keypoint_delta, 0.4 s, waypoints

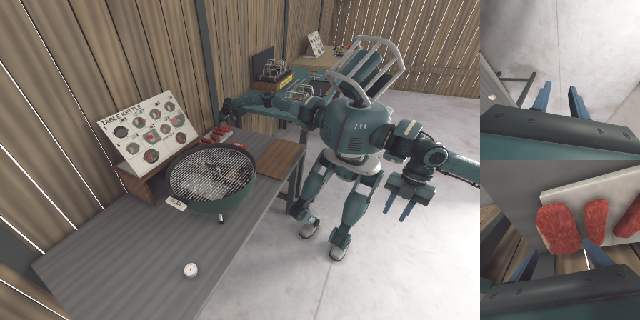R -188 779 1482, -31 90 30, -53 10 -84, 86. L 447 578 431, -22 95 -22, 68 -1 -73, 34. Base. Camera 856, -4 61 79, 100 7 0

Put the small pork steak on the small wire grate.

R502528500498500501499500500 L500500500 B500500500
